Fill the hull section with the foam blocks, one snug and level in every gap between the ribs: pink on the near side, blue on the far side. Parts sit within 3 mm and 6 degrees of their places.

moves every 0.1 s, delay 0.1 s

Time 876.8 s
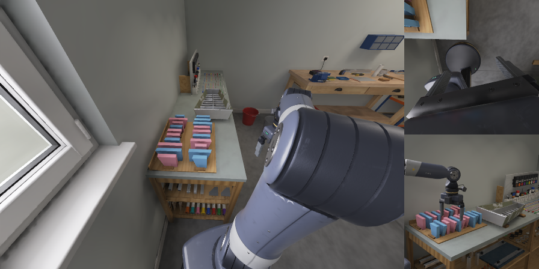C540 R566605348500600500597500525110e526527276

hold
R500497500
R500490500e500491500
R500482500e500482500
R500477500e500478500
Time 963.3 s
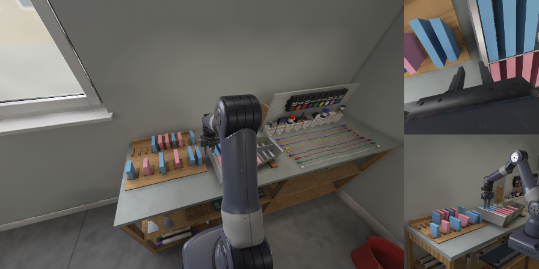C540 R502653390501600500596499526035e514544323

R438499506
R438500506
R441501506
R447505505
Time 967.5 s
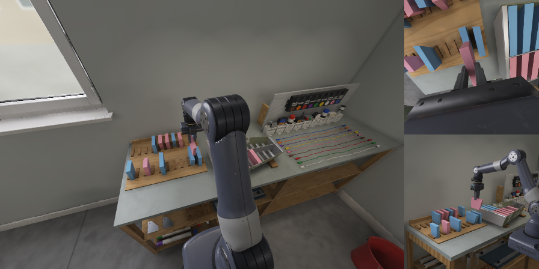C540 R485633393500600501596500526018e507542318

R565500494
R565500495
R565499495
R564499494
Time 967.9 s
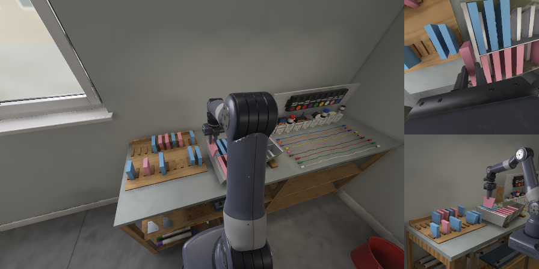C540 R514633390499600501596500526018e519538314

R565500494
R565500495
R565499495
R564500495
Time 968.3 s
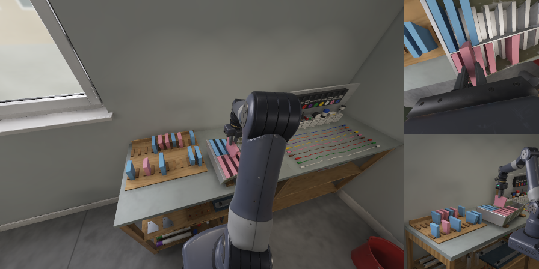C540 R542633388499600500596501526018e529537312

R559503495
R549507495
R531510497
R516512499
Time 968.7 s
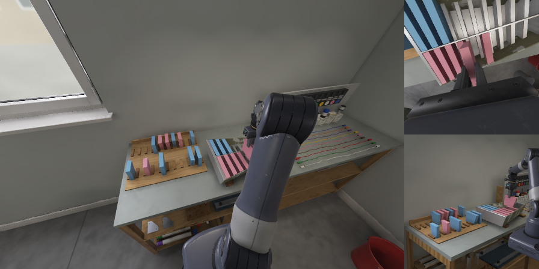C540 R565636386499600500596501526018e538539314

R505508500
R501502499
hold
hold
hold
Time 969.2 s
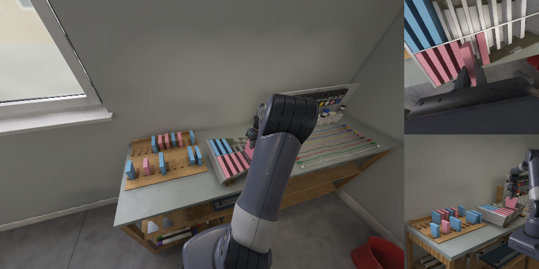C540 R568638386500600500596500526018e541540315

hold
R499500499
R498500499
hold
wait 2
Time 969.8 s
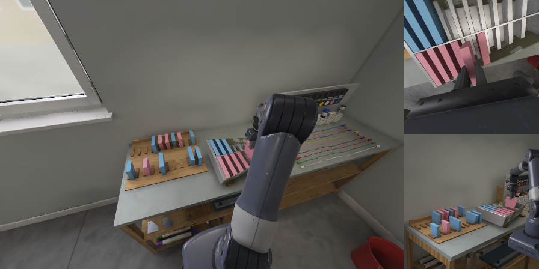C540 R567639386500600500596500526018e540540315

R500507500
R500515501
R500525501
R500530501
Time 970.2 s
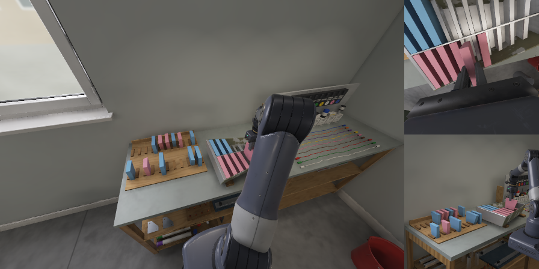C540 R567643386500600500596500526018e541541317

R500533502
R500533503
R499529503
R499524502
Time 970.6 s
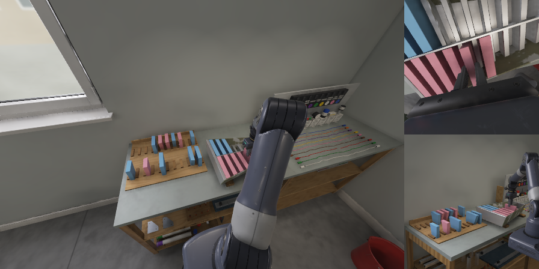C540 R567658387500600500596500526018e543546323

R500515501
R500508500500500500513
hold
hold
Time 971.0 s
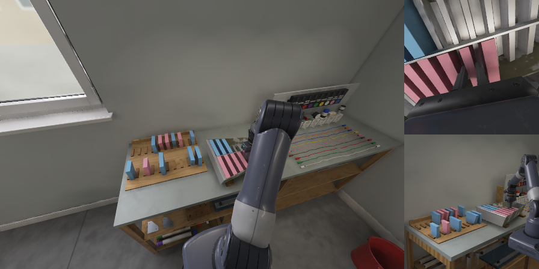C540 R567664388500600500596500526025e544550327

hold
R500500499
hold
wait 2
R500490500
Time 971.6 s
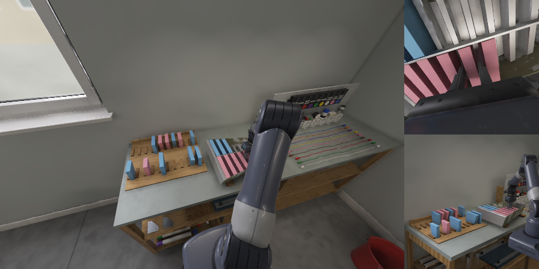C540 R567664388500600500596500526031e544550327

R497481499501500500503
R484475498
R468474498
R451483498
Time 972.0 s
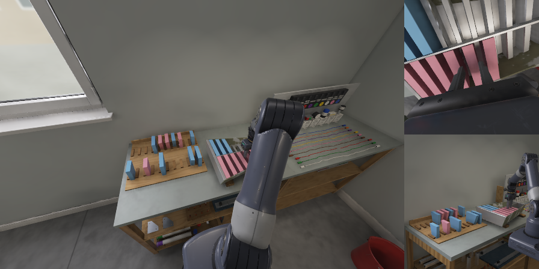C540 R566659388500600501596500526034e542546324

R440493498
R436499498
R434500498
R434500498
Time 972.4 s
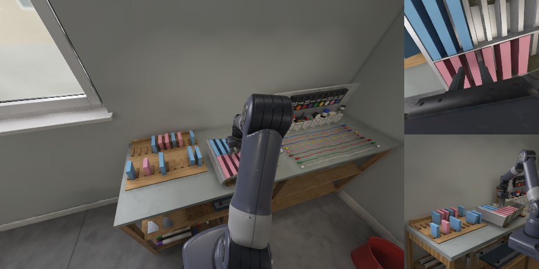C540 R540653388500600501596499526034e530542320

R434499497
R436499498
R436500498
R436500498
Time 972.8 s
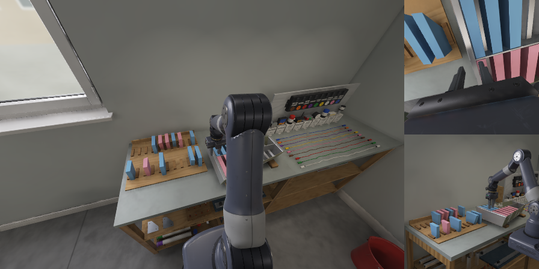C540 R511653387501600501596499526034e518541320

R435499498
R436499498
R437500498
R435500498
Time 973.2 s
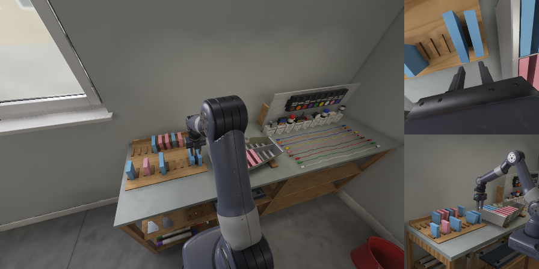C540 R483653387501600501596499526034e506544321

R436499498
R435499498
R439501498
R444505498
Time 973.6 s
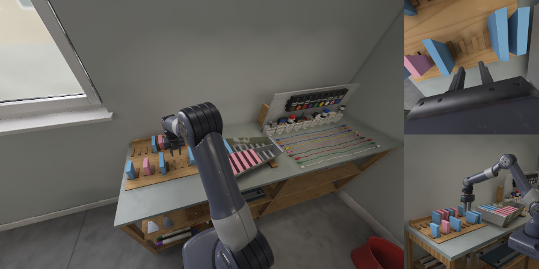C540 R454653386501600501596499526034e492550323

R453509498
R471512499
R487513499
R497507500
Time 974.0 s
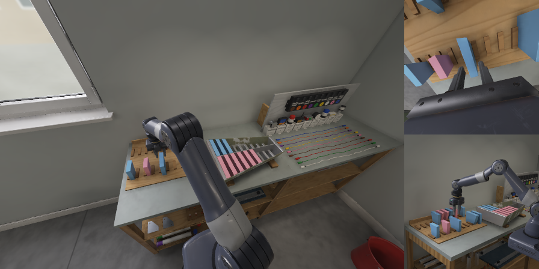C540 R434657386501600501596499526034e481559325

R500502500
R501499500500500500500
R502499499
R502500499
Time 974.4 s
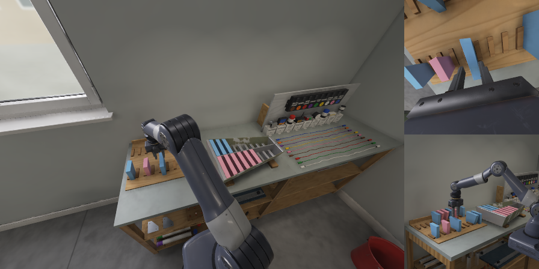C540 R432659386500600501596499526034e479561326

R502508499
R502516499500500500497
R502520499
R502518500500500500497
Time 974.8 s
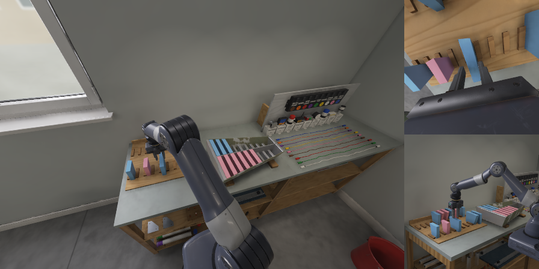C540 R432662386501600501596499526033e479562327

R501510500
R501502499500500501497
hold
R501499500500500500497
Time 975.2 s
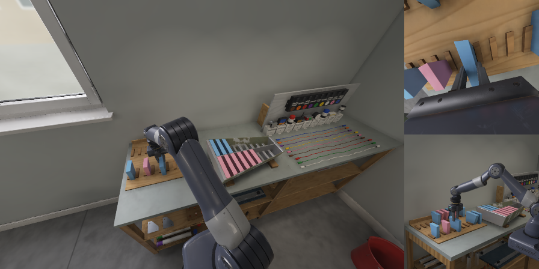C540 R433668386500600501596499526025e478565328

hold
R501499499500500500497
R501498499
R501495499500500500497
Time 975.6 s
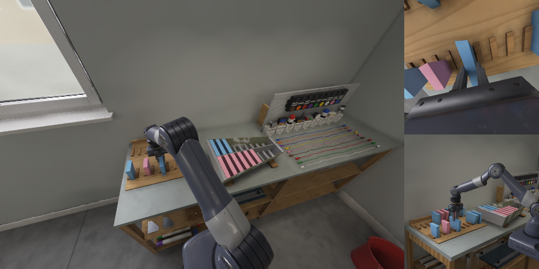C540 R433668386500600501596499526022e478565328

R501488499
R502478499
R502464499500500500497
R502451499
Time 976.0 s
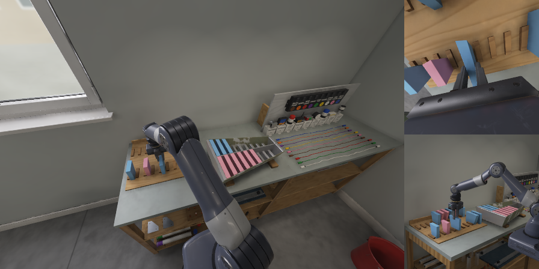C540 R433663386501600501596499526020e479562327

R507442500
R515442502
R534456507500500500497
R552474512
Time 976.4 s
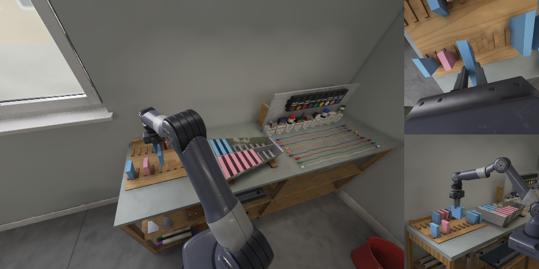C540 R435640386501600501596499526018e484554322

R563489515
R565496516
R564500515500500500500
R565500515
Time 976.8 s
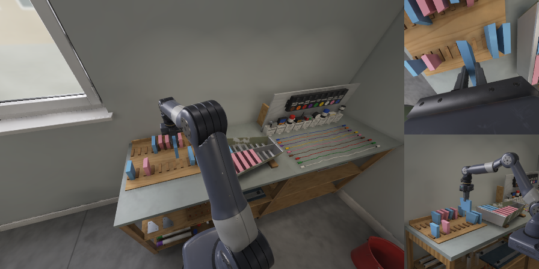C540 R457633391500600501596500526017e497546321

R565500515
R564499515
R564499515
R565499515
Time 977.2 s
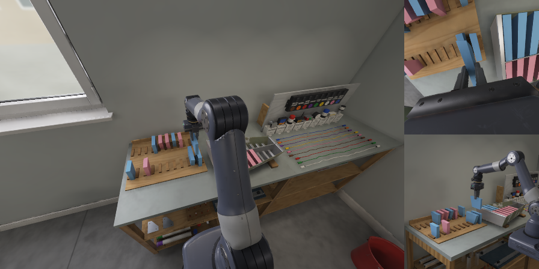C540 R488633399500600500596500526018e509544322

R564500515
R564500515
R564499515
R564499515
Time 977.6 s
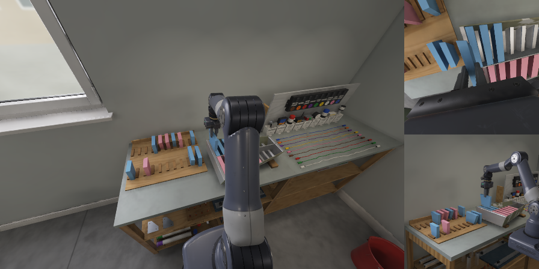C540 R516634406500600500596500526018e521545326

R564499515
R562500514
R556503513
R548506511
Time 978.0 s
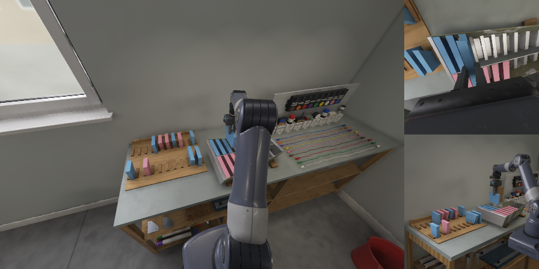C540 R541633412500600500596500526018e532551331

R532510507
R517512503
R506507501
hold
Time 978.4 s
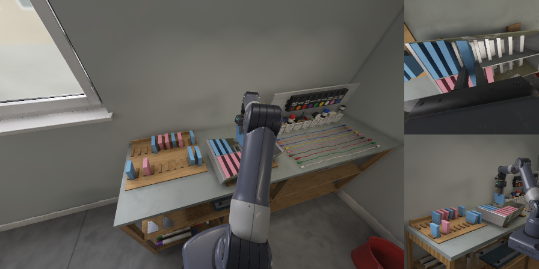C540 R559637416500600500596500526018e539557336

R499499499
hold
R499501499
R500507499
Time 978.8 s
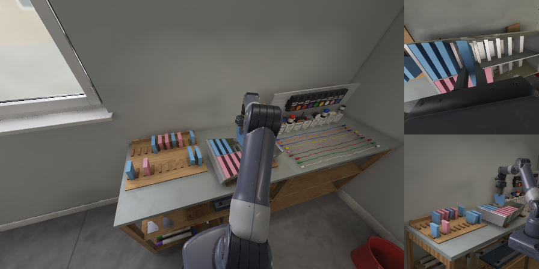C540 R559638416500600500596500526017e540557336

R500515499
R500524499
R499530498
R500532497
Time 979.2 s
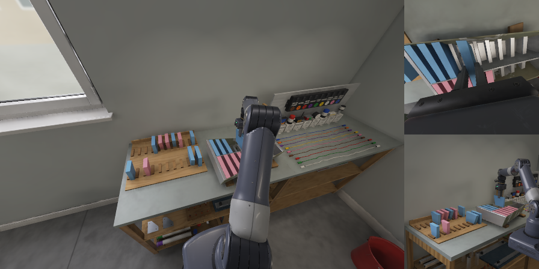C540 R559643416500600500596500526018e540559338

R501533497
R501530496
R500524496
R500515497
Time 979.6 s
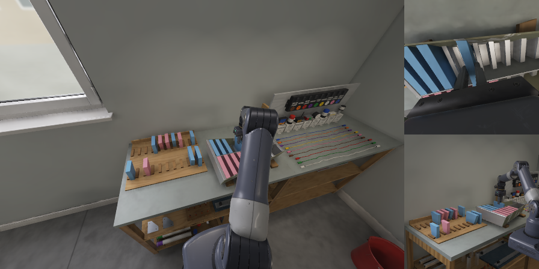C540 R559659415500600500596500526018e541563341

R501508498500500500513
hold
R500500499
hold
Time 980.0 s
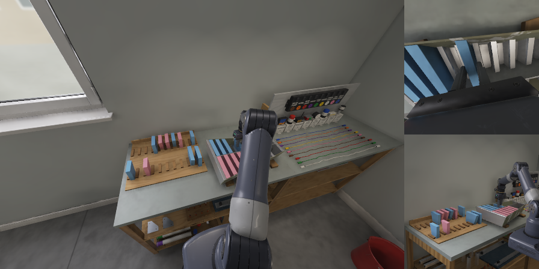C540 R560664414500600500596500526030e541564342

hold
hold
R500491499
R498482498500500500504
R487475496
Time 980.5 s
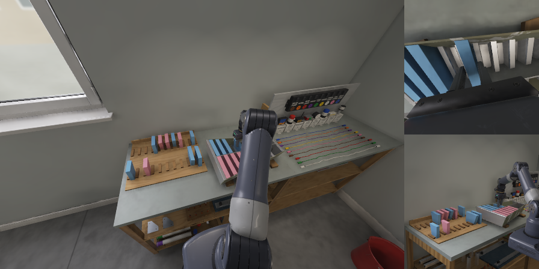C540 R560663414500600500596500526031e541564342

R474473493
R457481490
R445492488
R440498487
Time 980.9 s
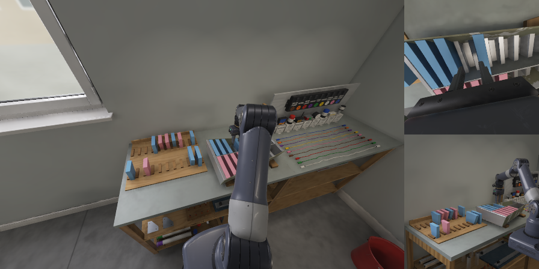C540 R548653412500600500596500526035e535556337

R438499486
R440499486
R439500486
R440500487
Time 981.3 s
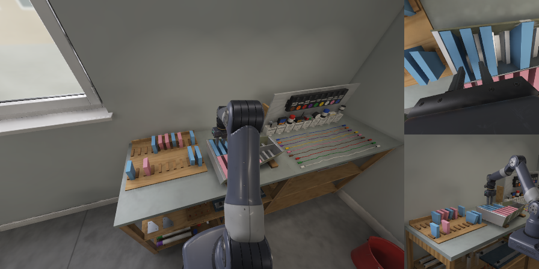C540 R522653407501600500596499526035e523551333

R440501487
R449505488
R459509490
R475512494
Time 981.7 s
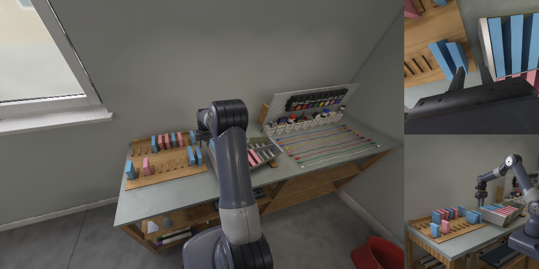C540 R499653403501600500596499526035e511551331

R489513497
R497508499
hold
R501499499
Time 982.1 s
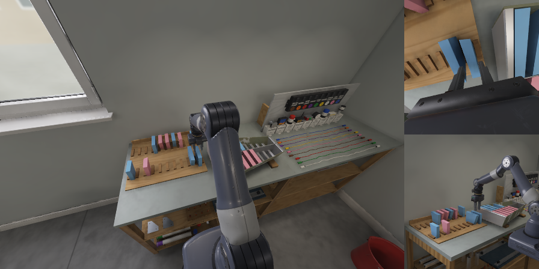C540 R489659400501600500596499526035e507553332

hold
R501500499
R501508500501500500500
R502517500501500500497
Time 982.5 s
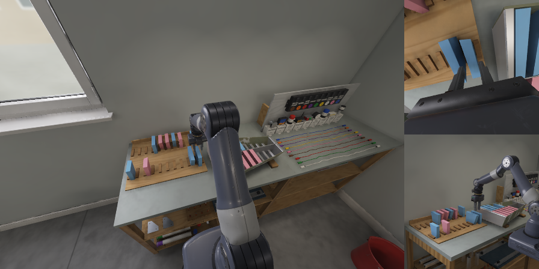C540 R489659400500600500596500526035e507553332

R501520500
R501518499
R501509499500500501497
R501502499
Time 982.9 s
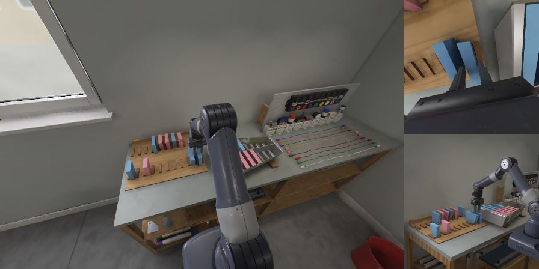C540 R489667401500600501596499526032e506556335

R501499499500500500497
R500499499
R500499499500500500497
hold
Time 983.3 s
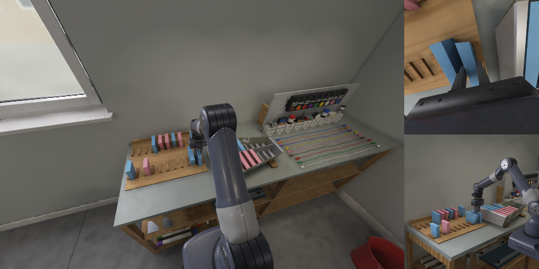C540 R489668401500600501596500527026e506556336

R501498499500500500497
R501495499
R501488499501500500497
R501480499
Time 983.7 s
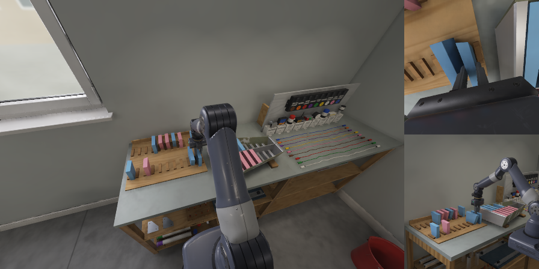C540 R489668400500600500596500527022e507556335

R500467499500500500497
R501454499
R505444499
R512442501500500500497
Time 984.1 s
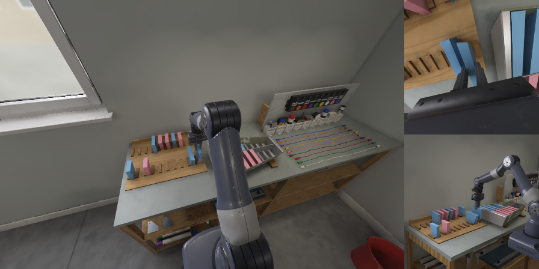C540 R489657401500600501596500526019e508550330

R530455505
R548472510
R559487513
R562496513
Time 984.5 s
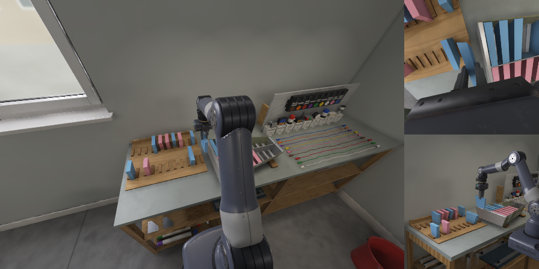C540 R502634403500600501596500526018e515545324

R562500512
R563500512
R564500513
R563500513
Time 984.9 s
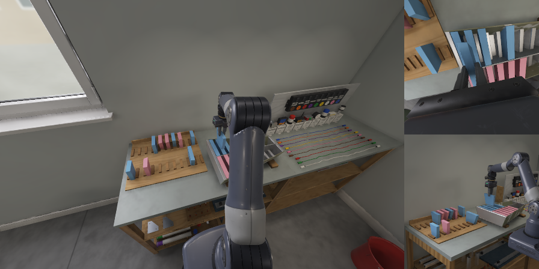C540 R525634408500600501596500526018e526547328

R562500513
R560500513
R555503511
R545507509
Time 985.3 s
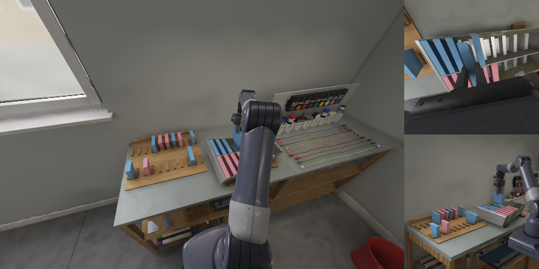C540 R553634414500600501596500526018e538554334

R529510506
R514511502
R505506500
R501502499
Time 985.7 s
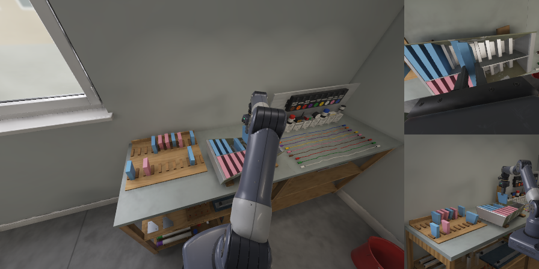C540 R570638418500600501596500526018e545560338

hold
hold
R500506499
R500515499
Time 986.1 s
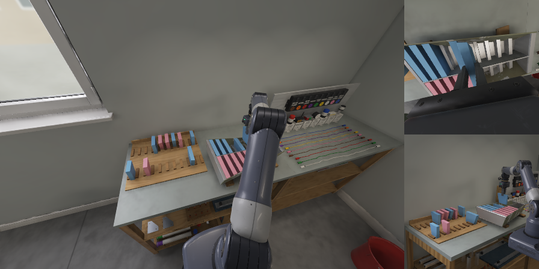C540 R570639418500600501596500526018e545561338

R500524498
R500529498
R500533497
R501532496
